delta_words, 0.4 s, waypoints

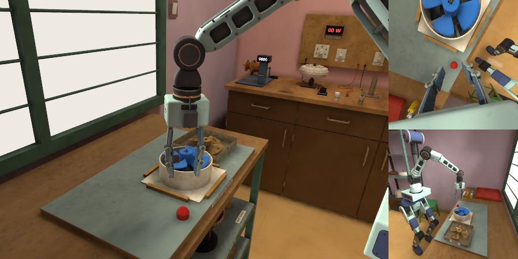R -11 364 623, -1 100 1, 98 1 21, 54. Base. Camera 510, 2 39 92, 100 -4 0

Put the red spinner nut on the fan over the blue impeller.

R down 55 near 28 tipnear 1 ccw 3 B500500500
